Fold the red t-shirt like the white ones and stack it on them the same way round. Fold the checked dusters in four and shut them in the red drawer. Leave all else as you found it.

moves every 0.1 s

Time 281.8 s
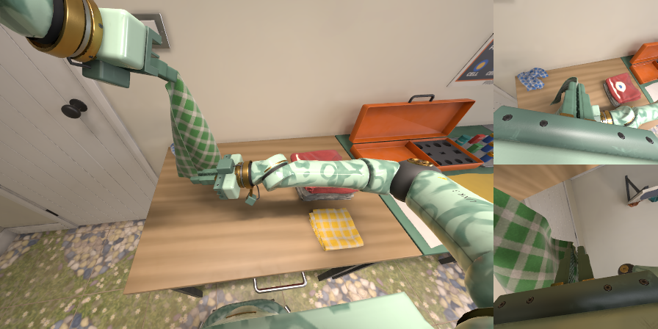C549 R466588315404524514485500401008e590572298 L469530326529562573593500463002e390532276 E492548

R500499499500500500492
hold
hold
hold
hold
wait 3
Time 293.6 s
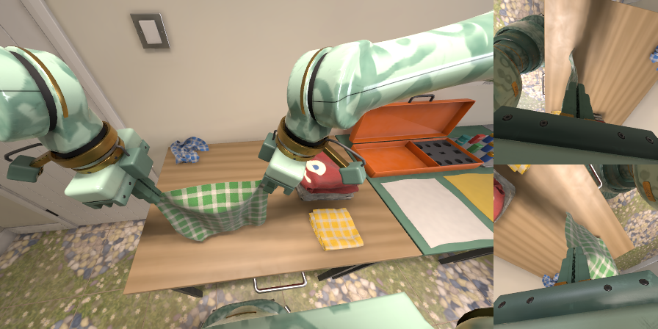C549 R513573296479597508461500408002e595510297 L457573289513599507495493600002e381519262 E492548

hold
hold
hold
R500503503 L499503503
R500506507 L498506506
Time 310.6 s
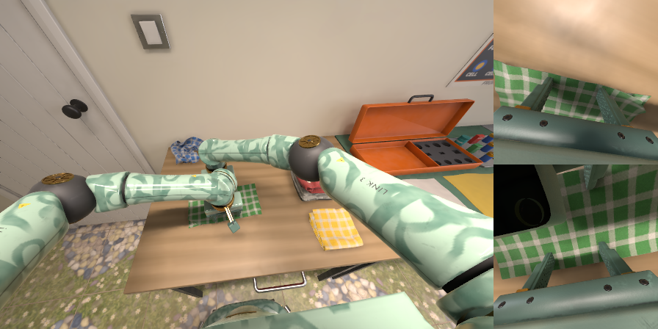C549 R478642334501600492402499479076e534560304 L484642310498600509402500480075e417568286 E492548

R501503499 L499503500
hold
hold
R501503499500500500493 L499503500500500500494
hold
hold
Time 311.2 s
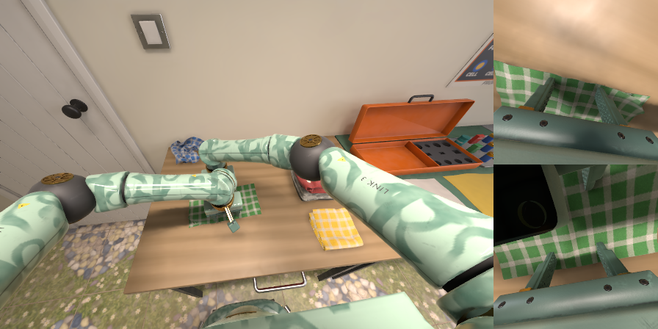C549 R478641334501600492402499479069e535560304 L484642310499600508402500480070e417568286 E492548

R500503499499500499500
R500503499499500499495 L500503500500500500494
hold
hold
R501504499
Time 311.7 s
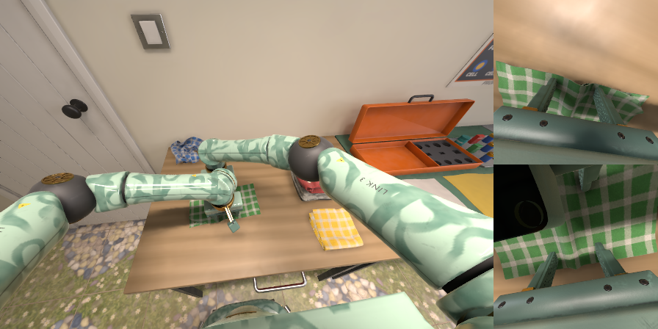C549 R478641334501600492402500479064e534560304 L484642310499600508402500480064e417568286 E492548

R501504499500500500495 L499503500500500500495
hold
R501503500
hold
R501503500499500499494 L500503500500500501494
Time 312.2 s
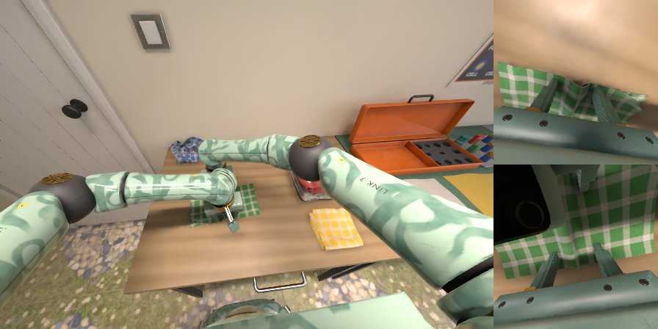C549 R478641334501600492402499479059e535560304 L484642310499600508402500480059e417568286 E492548

hold
R501504499
R501504499500500500500
R501503500500500500495 L499503500500500500496
hold
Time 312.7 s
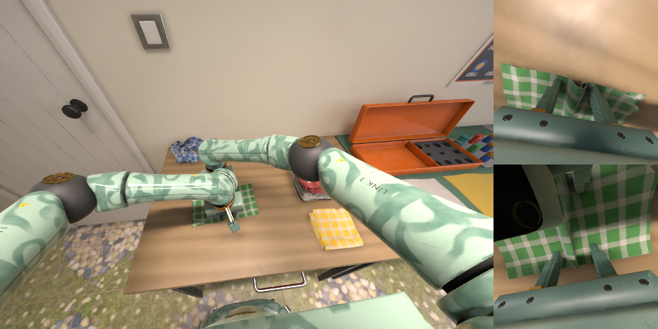C549 R478641334501600492402499479049e534560304 L484642310498600508402500480050e417568286 E492548

R501504499
L499504500
R501503500500500500494 L499504500500500500493
L499503500
R501504500
hold
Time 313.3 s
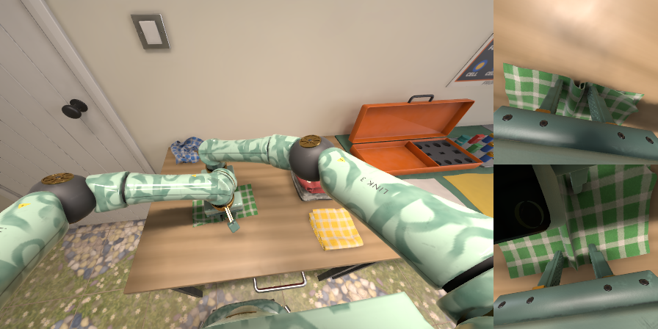C549 R478641334501600492402499479043e535560304 L484642310499600508402500480043e417568286 E492548

R501503499499500499495 L499503500500500500496
L499504500
hold
R501504499500500500500 L499503500
hold
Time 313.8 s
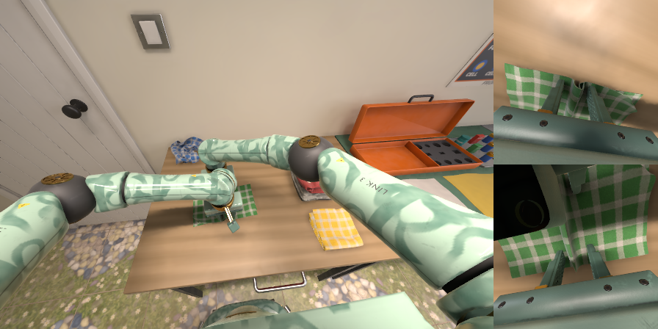C549 R478641334501600492402500479038e534560304 L484642310499600508402500480039e417568286 E492548

hold
hold
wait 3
R501503499499500500494 L499504500500499501493
hold
L500503500500500500500
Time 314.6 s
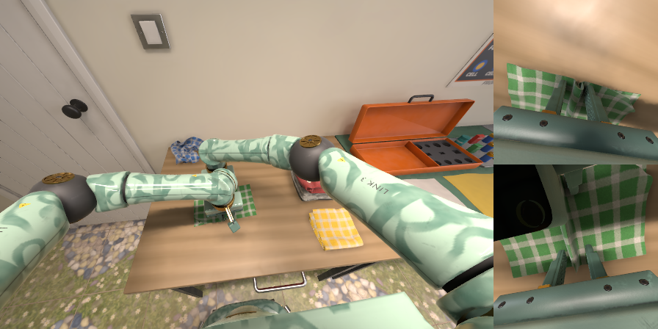C549 R478641334501600492402499479033e535560304 L484642310498600509402500480032e417568286 E492548

R500504499500500499500
R500504500500500499494 L499503500500500500495
hold
hold
L499504500
R501503500500500500494 L499504500500500500493
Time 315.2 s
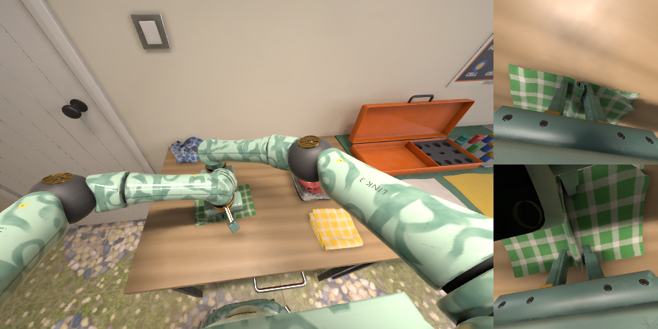C549 R477641334501600492402500479027e534561304 L484642310498600509402500480028e417568286 E492548

L499503500
R501504500
hold
R501504499499500500493 L500504500500500501494
hold
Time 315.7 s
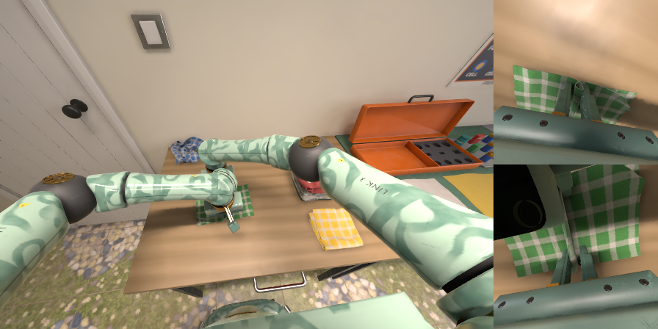C549 R478641334501600492402499479016e535561304 L484642310498600509402500480016e417568286 E492548

L499503500
R501503500
R501504500500500499494 L499503500500499500494
hold
L499504500500500500500
R501503499
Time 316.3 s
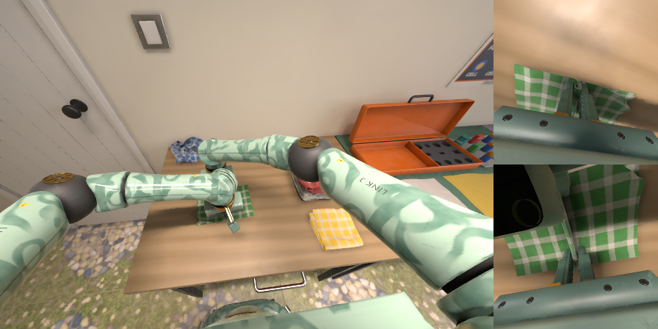C549 R478641334501600492402500479011e534561304 L484642310498600509402500480012e417568286 E492548

R501503499500501500496 L499503500500500500494
R501504500 L499503500500500500494
R501504500499500500500
hold
hold
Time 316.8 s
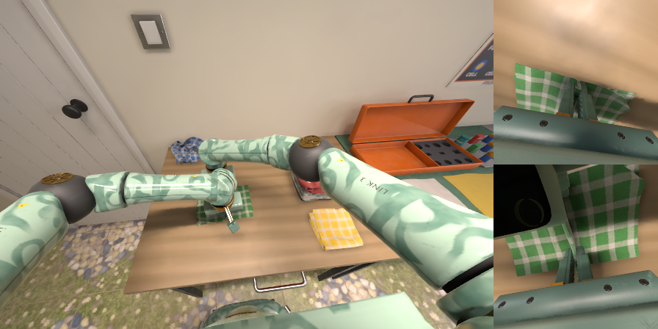C549 R478641334501600492402499479007e535561304 L484642310499600509402500480008e417568286 E492548

hold
hold
R501503500
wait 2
R500504499
hold
R500503500
R500503500500500500490
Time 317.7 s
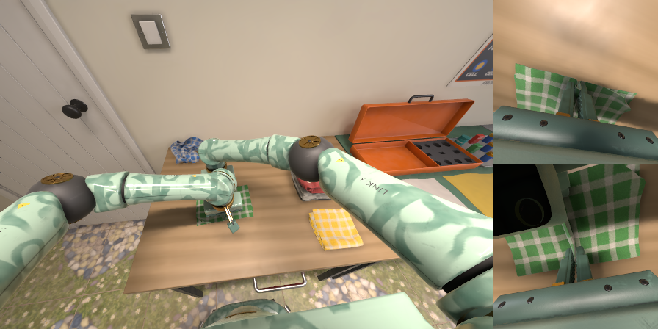C549 R478641334501600492402500479005e535561304 L484642310499600509402500480008e417568286 E492548

L500503500
R500504499
hold
hold
R500503499
hold
hold
R500504499
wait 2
R500499499 L499499500
R501494499 L499493500499499500500
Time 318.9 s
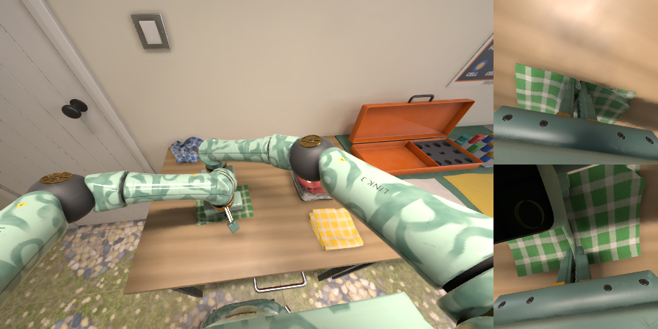C549 R478641334501600492402500479004e535560304 L484641310499600509402500480007e417568286 E492548

R501487500 L500486500
R501480500499500499500 L500480499
R502477500 L500477499
R502477500500501499500 L499477500500501501500
R503478500500504500500 L499477501500503501490
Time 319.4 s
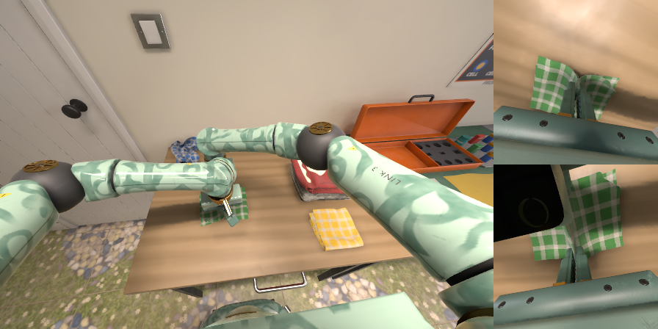C549 R478631334502600492402500480004e538555306 L484631310498600509402500480006e416561288 E492548

R504478501500506500500 L500477501499506500500
R505478501499507500500 L500477501499507500500
R506478501499507500500 L500477501500507500500
R508478503500508499500e509482504 L499478501500508500500
R509480502500509499500e509482504 L499480501500509500500
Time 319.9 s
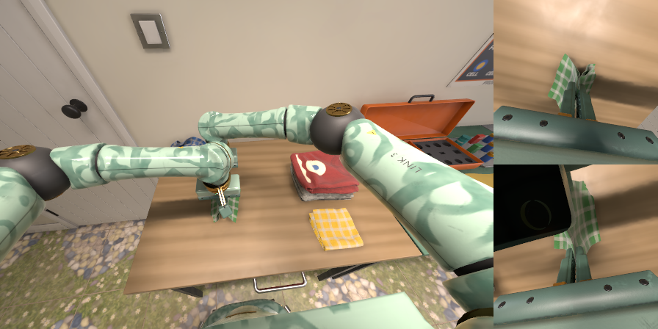C549 R482619335501600491400500494004e543547309 L483619311499600508400500493005e414554289 E492548

R508484502500512500500e509485504 L499484502500512500500
R508488501500514500500 L499488502500514500500
R510490502500515500500 L499490503500515500500
R510490501500515500500 L498491503500515500500
R510491500500515500500 L498491503500515500500
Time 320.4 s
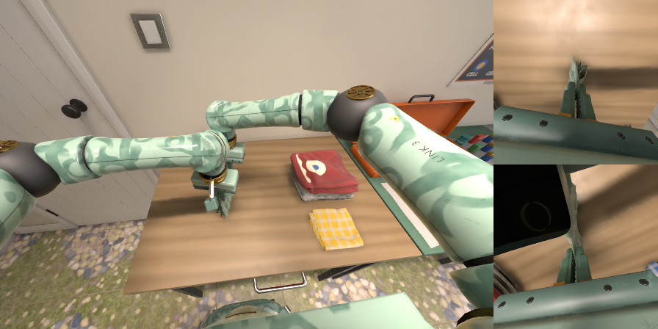C549 R486613336498600492402500519004e550540310 L482613312502600508402500519005e412551289 E492548

R511492499500515499500 L498491503500515501500
R512493500500515499500 L498493503500515501500
R511494500499515500500 L498494504500514500500
R511495499499515500500 L498495504500515500500
R511495498500514500500 L497495504500515500500
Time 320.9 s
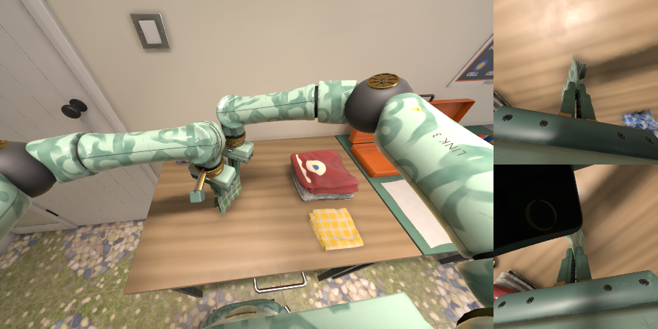C549 R492610336496600492411500545004e556536311 L481610314503600507411500545005e410550288 E492548

R510496498500515500500 L498496504500515500500
R510497498500515500500 L498497504500515500500
R509498498500515499500 L499499504500515500500
R509499498500515499500e507491499 L499500504500515500500e500508498
R508500498500515500500e507491499 L499500504500515500500e501508499
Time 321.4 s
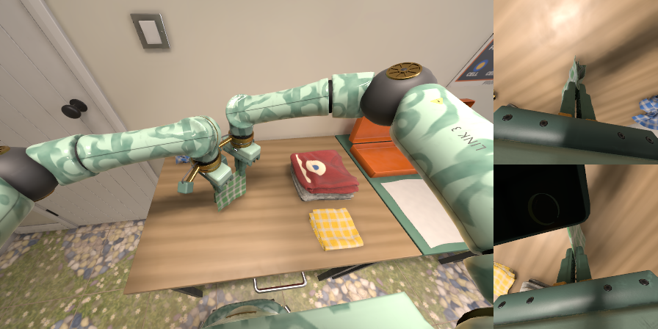C549 R497609335494600493426501567004e562532311 L481609317506600506426500567005e410553288 E492548

R508500498500515500500 L500500504500515500500e502505500
R509500497500515500500 L500500505500515501500e502505500
R509499497500515500500 L500499505500515501500
R509499496500515499500 L500499505500515500500
R508500496500515499500 L501499506500514500500
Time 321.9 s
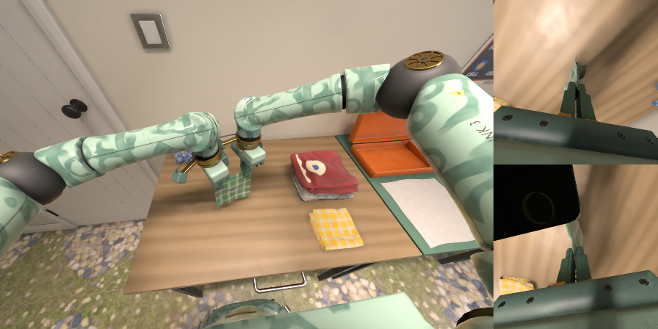C549 R501609333493600494447501585004e566528310 L481609320507600504447501585005e411555288 E492548

R508500496501515499500 L501500506500514500500
R509500496501515500500 L501500506500515500500
R508499495500515500500 L501500507500515500500
R508499495500514499500 L502500507501515501500
R508500495500514499500 L502500507501515501500
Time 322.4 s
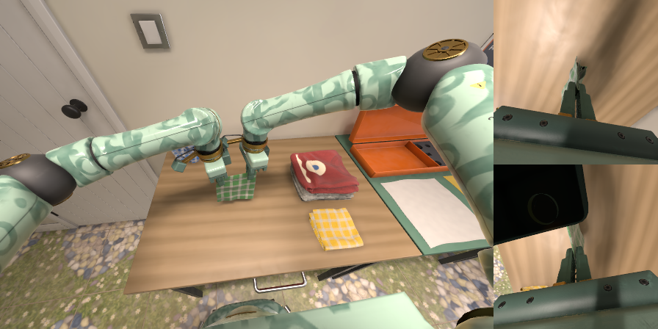C549 R504609331492600497471500596004e570524309 L482609323508600502471500596005e413557288 E492548

R508500495500515499500 L501499507500514500500
R507499495500512500500 L501499506500512500500
R505499496500508499500 L500500504500509501500
R504500498500505499500 L499500502
hold
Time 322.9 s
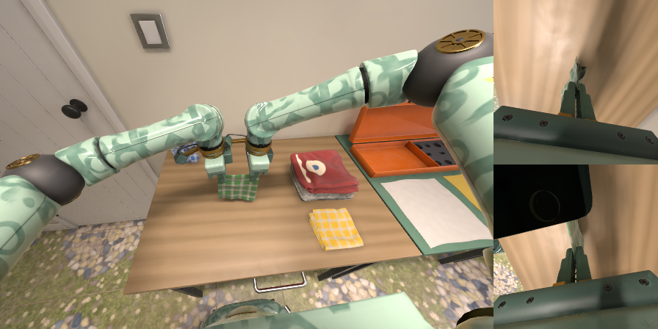C549 R506609329491600498488501599004e572522309 L483609326509600500487501599005e416558289 E492548

hold
hold
hold
hold
hold
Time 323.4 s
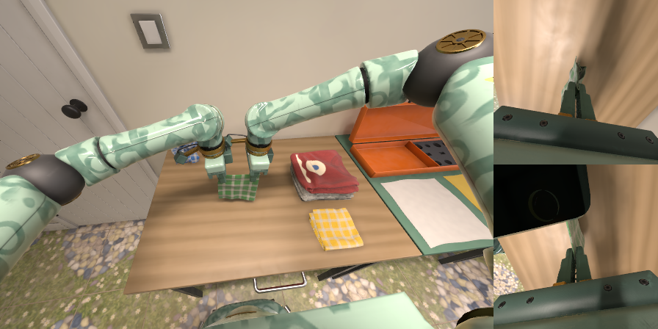C549 R506609329491600498488501599004e572522309 L483609326509600500487501599005e416558289 E492548

hold
hold
hold
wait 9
B497497500
B492491500
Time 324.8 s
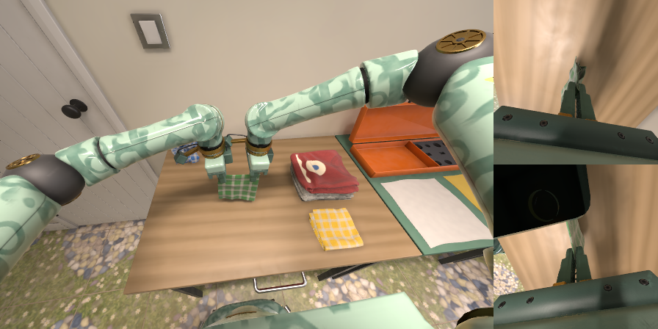C549 R506609329491600498488501599004e573522308 L483609326509600500487501599005e416558289 E492548

B485483500
L500498499501500501500 B479475499
B474469499
B470465499
B468462499
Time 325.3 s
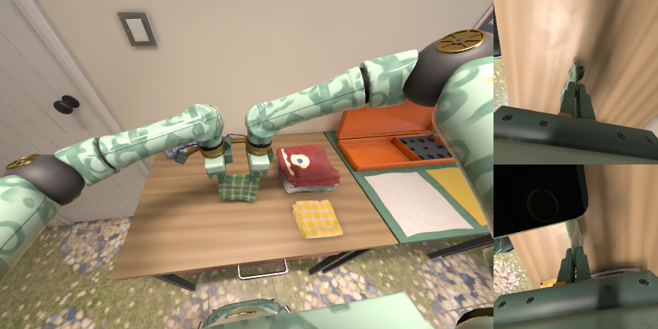C549 R506609329491600498488501599004e572522308 L483609326509600501487500599005e416558289 E492548

B467461499
B467462499
B470465499
B474470499
B479476499
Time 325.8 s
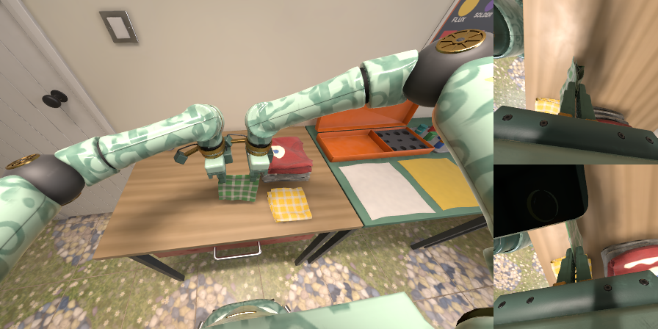C549 R506609329491600498488500599004e572522309 L483609326508600501487500599005e415558289 E492548

B485483500
B493491500
hold
hold
hold
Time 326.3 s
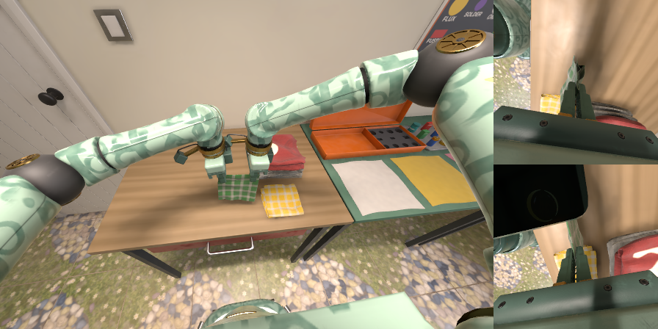C549 R506609329491600498488501599004e572522308 L483609326509600501488501599005e416558289 E492548

hold
hold
hold
R500500500500500500500 L500500500500500500500
hold
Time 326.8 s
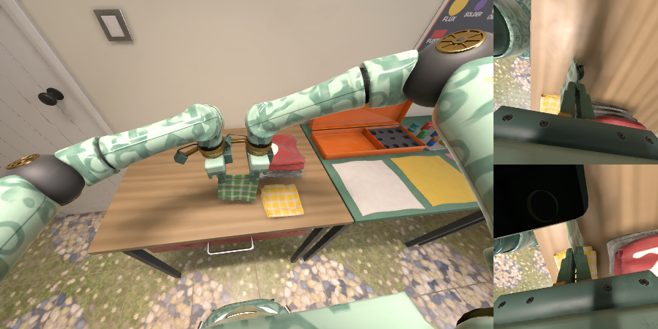C549 R506609329491600498488501599004e572522309 L483609326509600501488501599005e416558289 E492548

hold
hold
R499499501503500500500 L498499502503500500500
R498499504506500501500 L498499504506500501500
R497500507510499501500 L497500506510499501500
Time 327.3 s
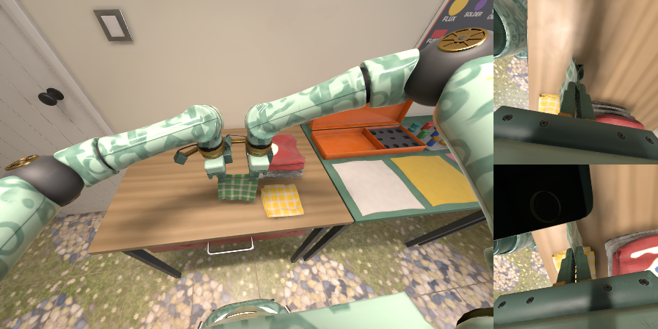C549 R506609330490599502488497599004e572521308 L483609327508600505488497599005e415558289 E492548

R497501509513499501500 L497500508513499502500
R497502509514499502500 L497501509514500502500
R497502509514499503500 L497501509514500502500
R497502510514500503500 L498502510514500502500
R497502510514500502500e499504501 L498502510514500502500
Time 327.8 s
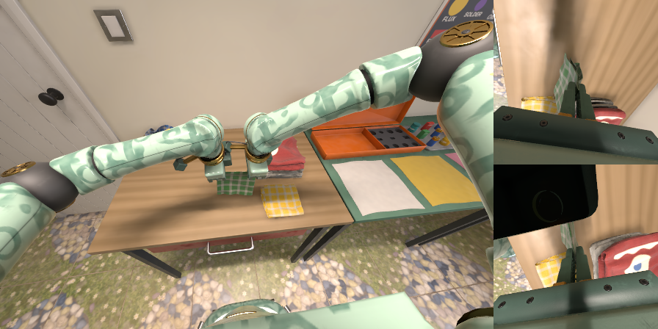C549 R504610335487596525487473596004e571519308 L482610332506596528487473595005e412561287 E492548

R498503510514500502500e503510502 L498503510514500502500
R498504510515499502500e502514503 L498504510514500502500
R499506509515499502500e500511502 L498506509514500502500
R499507506514500502500e498511502 L499507506514500502500
R499509499513500502500 L500509499513500502500
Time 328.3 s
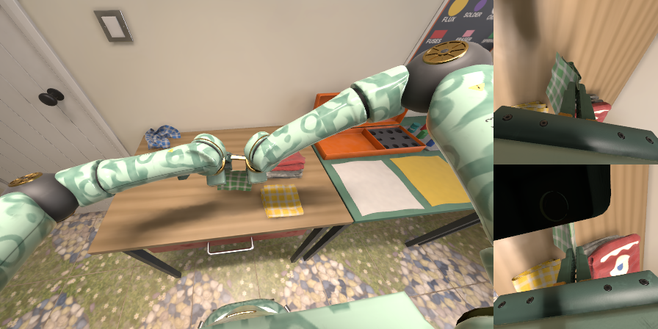C549 R503613340484586548488450586004e572526309 L481613337503586551489450586005e411566284 E492548

R501512493511500502500 L501513493511500501500
R501511491510500502500e504524503 L501512491510500501500
R501511489509500502500e507530502 L502512489509500501500
R501512487507500501500e504526502 L502512488507500501500
R502511487506500501500 L502511487506500501500
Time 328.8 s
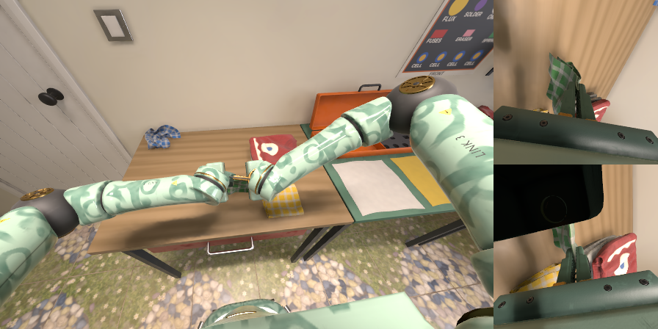C549 R504619335482577562490436576004e573537310 L482619332501576564490436576005e410573281 E492548

R502512487505500501500 L501512487505500501500
R502512488504500501500 L502512487504500501500
R502512486503500500500e501522498 L502511487503500501500
R502511486503500500500e505526497 L502511487503500501500
R502510486503500500500e504524497 L502511486503500500500
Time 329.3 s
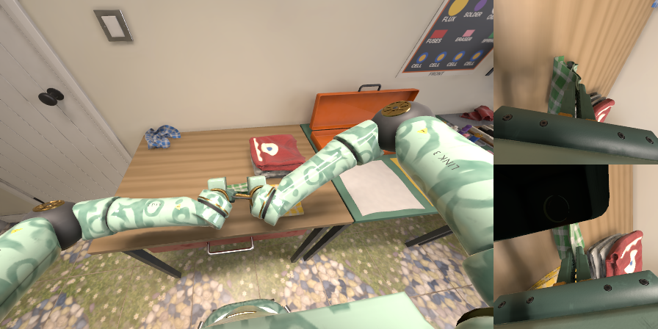C549 R505625328481572567490431572004e573548310 L483625326500572570491431571005e411579277 E492548

R502511486503500501500e501518498 L502512486502500500500
R501511486e498515498 L502511486502500500500
R502511485502500500500 L502511486
R502511486 L502511486501500501500
R502511486e503520495 L502511486501500501500
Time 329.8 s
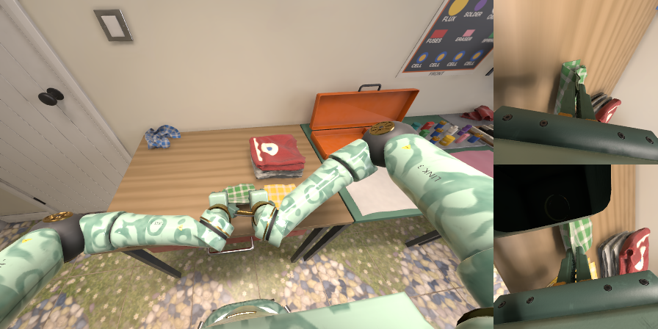C549 R506631321481569569490428569004e573556309 L483631318500570572491429569005e411584274 E492548

R502511486e507524492 L502512485
R502510486 L502511486
R502509488501500501500 L502509489
R501507491 L501507492
hold
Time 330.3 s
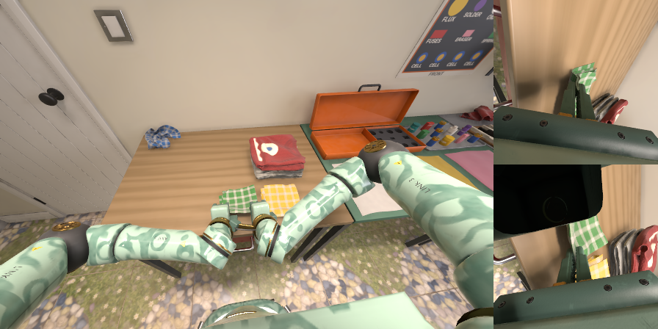C549 R507636315481569570491428569004e574566306 L484636312500569572491428569005e412589271 E492548

R500501498 L500501498
hold
hold
R500499500500500500510 L500499500500500500510
R500499500500500500505 L500499500500500500504
L500500500501500500506
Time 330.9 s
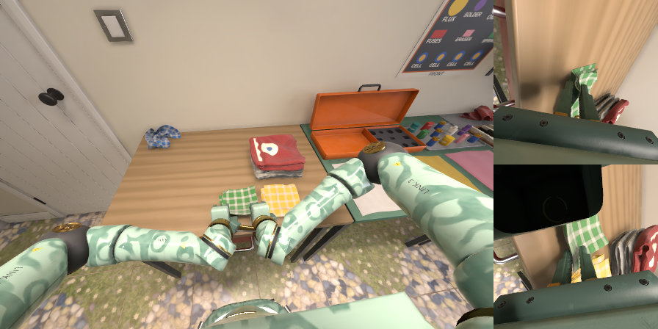C549 R507637315481569570491428569012e574566306 L484637312500569572491428569008e412589270 E492548

R500500499500500500504
hold
hold
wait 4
R501498496 L501498495
R502496492500499500503 L502496491499499500503
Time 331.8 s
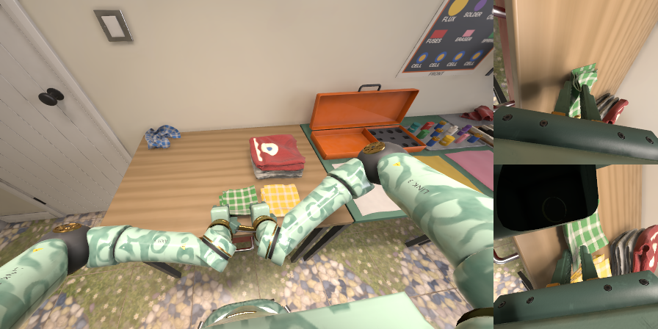C549 R507637314481569570491428569016e574566305 L485637311500569573491428569016e412589270 E492548

R503493487 L502493486
R504491483 L503491483
R504490482499500499500 L502490481499500499497e501507494
R504490483498500499500 L502490483498500499500e501508493
R503493490 L501493489e502516483
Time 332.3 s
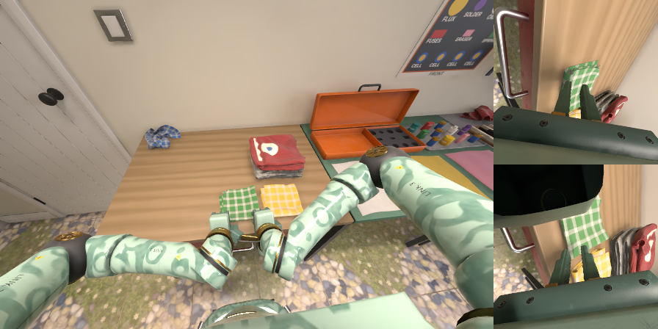C549 R509632306481570568490429570019e576568304 L486632303500571571490430570016e413593267 E492548

R501497496 Le504524471
L500500499e505527465
Le508526463
L500500499500500500503e510524463
Le513522463
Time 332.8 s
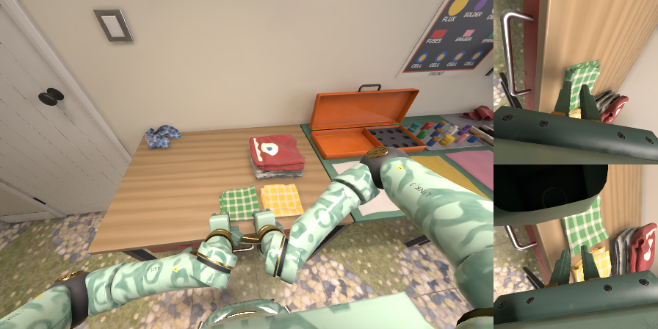C549 R509632305481571568490430570019e577568304 L486632302500572570490431571016e416606250 E492548

Le515520463
Le517518463
L500500499e519516464
R501496498498500500500 L499496498500500500500e518512470
R501489496496500500500 L498489495497500500500
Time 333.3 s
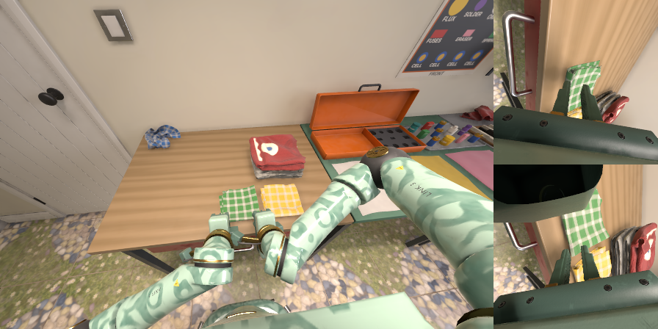C549 R509631305481571567490430571019e577568304 L486631302500572570490431571019e424614231 E492548

R502483496494500500500e505483505 L497483494494500499500
R504481498492500499500 L496481495492501498500
R505481500491499499503 L495481497492501498503
R506482501491499500500 L494482499492500498500
R506482503492500500500 L494482500492500498500
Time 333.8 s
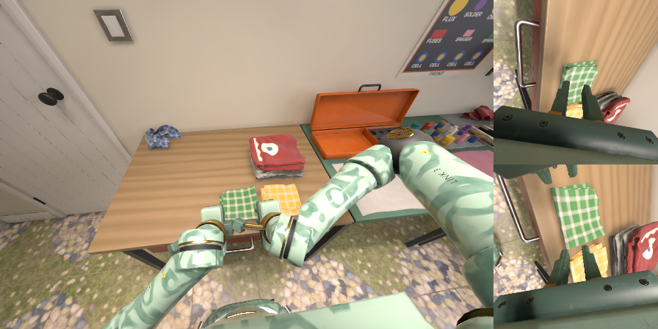C549 R511622304480580557489441580022e582557306 L483622300503580560489441580022e434616228 E492548

R507482505493500500500 L493481502493500498500
R505486504494499500500 L495485502495500498500e516499508
R503492502 L498492502e492496517
Le474494524
Le468491527
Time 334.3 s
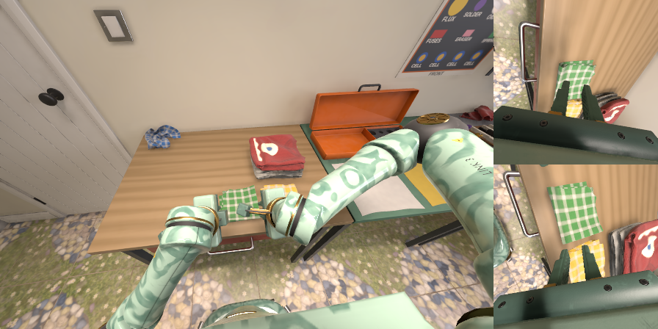C549 R513616306480584550488447584022e588550306 L481616301506584554488447584022e436616234 E492548

Le467488529
Le468484530
Le468481531
L500499500e470478532
Le471474533
